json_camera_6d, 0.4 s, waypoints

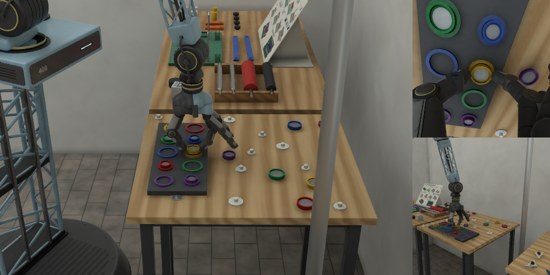R -39 20 1783, 0 87 49, 99 -8 14, 35, tips 0 -30 176, 30 115 164, 0 28 178, -30 116 164. Camera 934, 0 -87 -49
{"arm": {"position": [-0.039, 0.020, 1.783], "rotation": [-0.160, -0.483, 0.861, 0.987, -0.080, 0.138], "gripper": 0.035, "thumb": [0.000, -0.030, 0.176], "index": [0.030, 0.115, 0.164], "middle": [0.000, 0.028, 0.178], "ring": [-0.030, 0.116, 0.164]}}

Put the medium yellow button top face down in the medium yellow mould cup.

{"arm": {"position": [-0.038, 0.023, 1.785], "rotation": [-0.160, -0.483, 0.861, 0.987, -0.080, 0.138], "gripper": 0.020, "thumb": [0.000, -0.028, 0.175], "index": [0.030, 0.115, 0.164], "middle": [0.000, 0.026, 0.177], "ring": [-0.030, 0.116, 0.164]}}
